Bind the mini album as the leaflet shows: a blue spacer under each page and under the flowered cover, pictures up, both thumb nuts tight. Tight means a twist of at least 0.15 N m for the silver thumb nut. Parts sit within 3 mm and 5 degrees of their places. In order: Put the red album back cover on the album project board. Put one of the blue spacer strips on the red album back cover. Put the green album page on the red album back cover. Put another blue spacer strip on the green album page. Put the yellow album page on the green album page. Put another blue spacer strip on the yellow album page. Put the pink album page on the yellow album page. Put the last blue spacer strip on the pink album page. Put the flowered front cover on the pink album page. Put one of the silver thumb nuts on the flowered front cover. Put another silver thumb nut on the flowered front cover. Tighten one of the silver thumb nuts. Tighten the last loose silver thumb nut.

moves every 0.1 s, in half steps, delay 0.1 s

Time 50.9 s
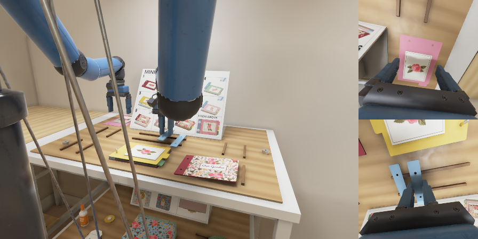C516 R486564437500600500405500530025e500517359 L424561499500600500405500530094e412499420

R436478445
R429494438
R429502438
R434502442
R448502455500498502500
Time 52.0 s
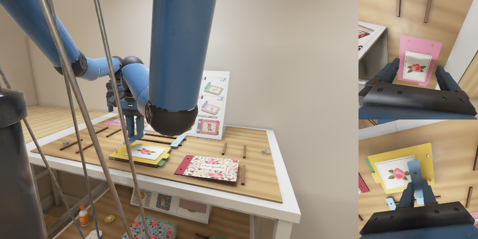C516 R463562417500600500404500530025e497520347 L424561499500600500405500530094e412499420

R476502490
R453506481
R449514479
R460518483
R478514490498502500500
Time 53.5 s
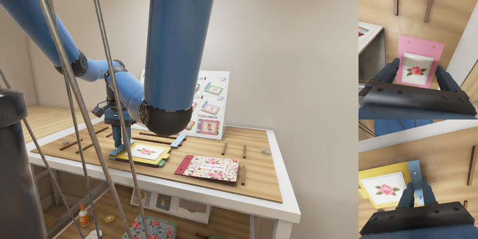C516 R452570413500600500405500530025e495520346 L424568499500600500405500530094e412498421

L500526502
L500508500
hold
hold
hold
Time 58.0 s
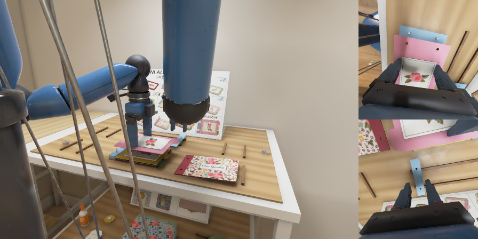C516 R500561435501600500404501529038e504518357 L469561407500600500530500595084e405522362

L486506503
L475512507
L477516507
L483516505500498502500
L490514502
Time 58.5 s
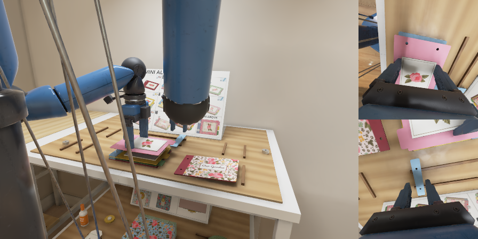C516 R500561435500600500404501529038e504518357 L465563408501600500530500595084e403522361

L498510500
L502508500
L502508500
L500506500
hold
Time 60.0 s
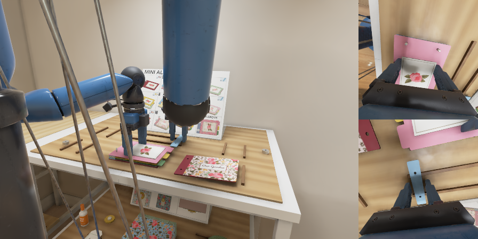C516 R500571436500600500405500530038e504518356 L464569409500600500529500596084e402522360

R500500498500500500462 L500500500500500500510
hold
hold
R500498500
hold
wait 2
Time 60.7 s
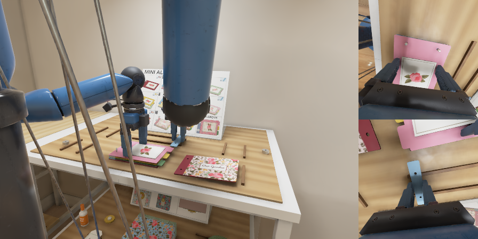C516 R500571436500600500405500530025e504518356 L464569409500600500529500596094e402522360

hold
R500480500 L496478501500500500496
R493460497 L488460500
R473452487 L462460505
R450456475 L433470511
R430474467 L413484513
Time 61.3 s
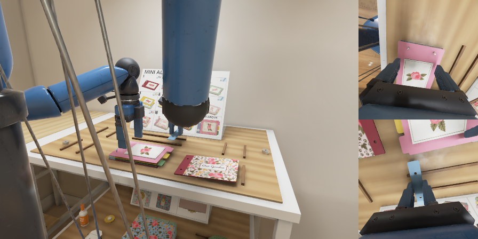C516 R494562433500600501405500530025e503518354 L456562410500600500529500596090e399522357

R419492461 L405494512500502500500
R417502459 L405500512
R419502459 L407500514
R423502460 L409500516
R428502463 L415500514
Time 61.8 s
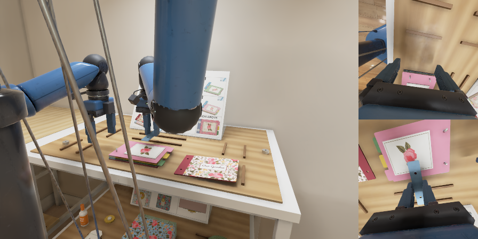C516 R472561422501600501405500530025e499520348 L430561414501600500530500595090e395520345

R441502471 L431500511
R457500480 L451502508
R480500490 L474502503
hold
hold
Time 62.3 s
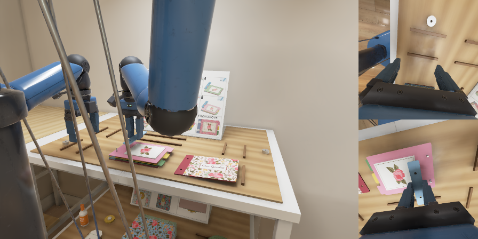C516 R462562417500600500405500530025e497520347 L419561415500600500530500595090e397519341

hold
hold
R498500500
R485500495
R462504485
R451510479
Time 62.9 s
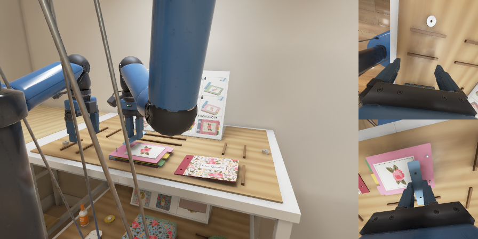C516 R461562416500600500405500530025e497520347 L419561415500600500530500595090e397519341

R453516481
R469516486
R487512494
R498508498
R500508500
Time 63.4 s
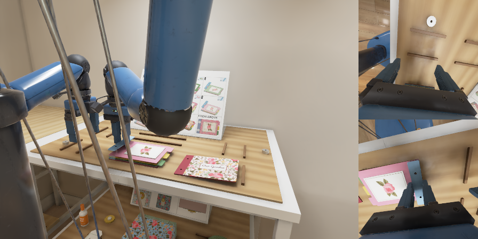C516 R452566413500600500405500530025e495520346 L419561415500600500530500595090e397520341

R500508500
hold
hold
hold
R500508500
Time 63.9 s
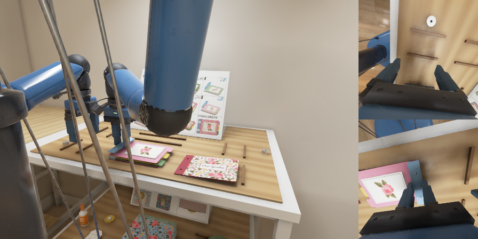C516 R452567413500600500405500530025e495520346 L419561415500600500530500595090e397520341

R500514500
R502510500
R500504500500500500513
hold
R500500498
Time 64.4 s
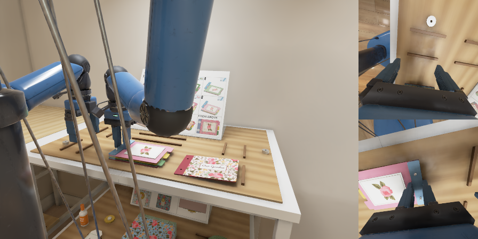C516 R452569413500600500405500530025e495520346 L419561415500600500530500595090e397519341

hold
hold
hold
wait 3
R506476499500498500532
R515454495500492500500 L504498499
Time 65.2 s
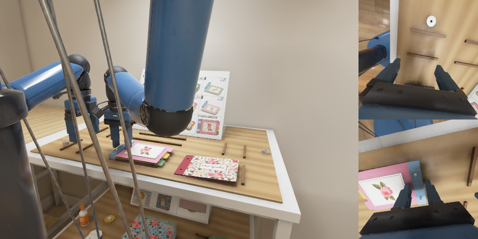C516 R452569412500600500405500530038e495520346 L419561415500600500530500595090e397520341

R548460483498476500500 L525498493
R580476470498460500500 L550500486
R597490465498454500500 L575500479
R603498464498452498500 L593498476
R605500461498452498500 L601500472
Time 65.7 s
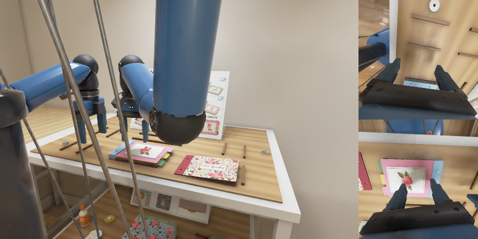C516 R470561406499600499400499500070e504522335 L432561412499600500530500595090e393520346

R605500461496452499500 L603500472
R603502464497450496500 L603500472
R603502464497450496500 L603500472
R605500461498452498500 L603500472
R605500461498452498500 L603500472
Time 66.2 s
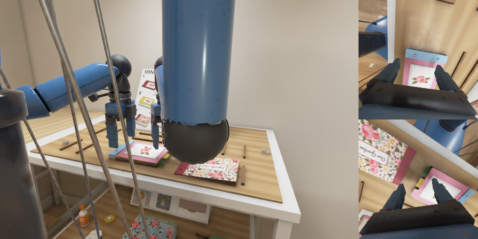C516 R498561396501600497411499455070e507521319 L460561404499600500530500595090e400522359

R605502463499452496500 L603500472
R605502463499452496500 L603498472
R605500463499450496500 L601498474
R605500463497450494500 L595500475
R603500464497452494500 L577500479
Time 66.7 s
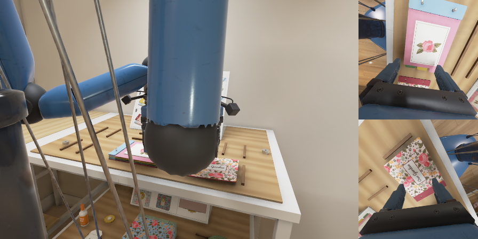C516 R524561387503600497437500423070e502520314 L485561398499600500530500595090e415521366

R597500467499456496500 L554498485
R576500473499464496500 L527498493
R553500480499474496500 L508500498
R528500488
R510500498500496498500
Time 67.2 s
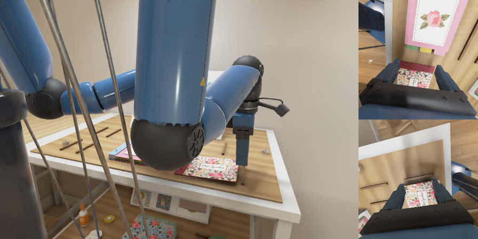C516 R546561379506600498469500405070e497521317 L498561394500600500530500595090e424519368

hold
hold
hold
hold
R500520498 L500514500
R498540498500502500500 L500532500
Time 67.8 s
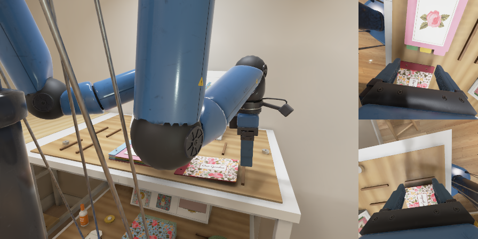C516 R547561379507600498470500404070e497521317 L498561394500600500530500595090e424519368

R498544498 L498542500500502500500
R498536498 L498544500
R500522498 L500538500
R500508498 L500528500
L498516500
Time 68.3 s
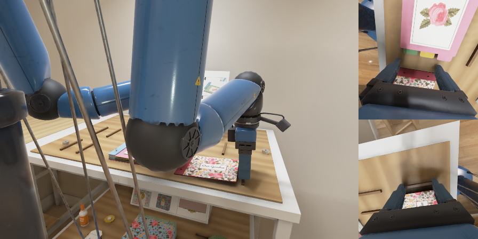C516 R547571379507600498470500405070e496520316 L498572394500600500531500595090e423519368

L500506500
R496500503 L504500499
R493500503 L507500497
R491500504 L509500496
R492500502 L509500496
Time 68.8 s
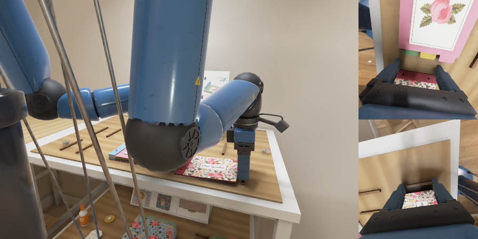C516 R546571379507600498470500405070e496520315 L498574394500600500530500595090e423519368

hold
hold
R494486503 L508484498
R493468503 L504468499
R481454508 L493450503
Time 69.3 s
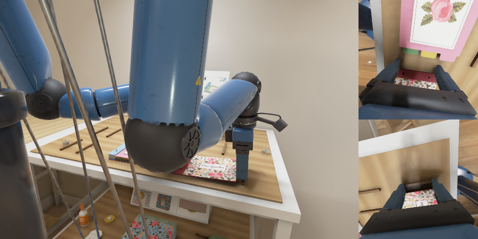C516 R546569379508600498470500405070e496520315 L499572394499600500530500595090e424519368

R466448513 L478444510500500498500
R445464521501500504500 L457458519
R426488529501500506500 L438478526500500500500
R417500532501500506500 L428490528500500502500
R417502532503500506500 L428494528
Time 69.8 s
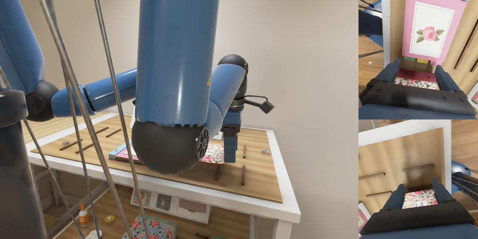C516 R533560384507600498470500405070e500520313 L486562399497600501530500595090e415521366

R417504532503500507500 L428496530500500500500
R417504532 L428496530500500502500
R417502532503498507500 L428496528
R415502535 L428498528500500502500
R415504535502498508500 L426498531
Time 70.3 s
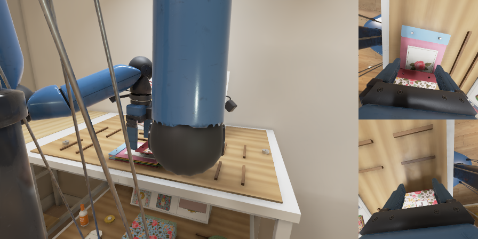C516 R512561392504600499470500405070e506521316 L465562407495600501530500595090e403522361

R419504534 L430496530500500500500
R432502527503500506500 L443496523502500500500
R447500520503500506500 L460496516502500502500
R470498512 L481498508
R487498507 L498498502
